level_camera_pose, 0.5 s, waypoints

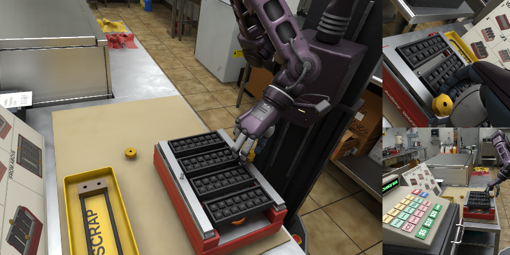R 168 366 414, 0 100 0, -80 0 -60, 39, tips 13 13 104, 20 65 105, 5 65 105, -9 33 56, -18 34 49. Base. Camera 484, 7 60 80, 99 -11 0
R542592354500600500420500440039t500500500i500500500m500500500r500500500l500500500 B500500500

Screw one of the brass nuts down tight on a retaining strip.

R542592354500600500509500400039
